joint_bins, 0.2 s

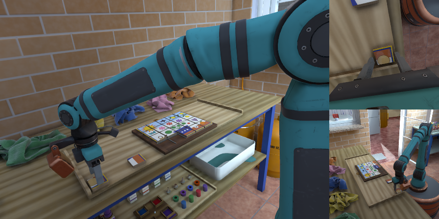R joints -33 0 111 0 68 -61, 547 314 48, 0 0 -100, -100 -6 0, 58. Camera -20 380 457, 79 -49 -37, -55 -83 -9

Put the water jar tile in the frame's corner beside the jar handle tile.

128 129 130 128 125 128 135
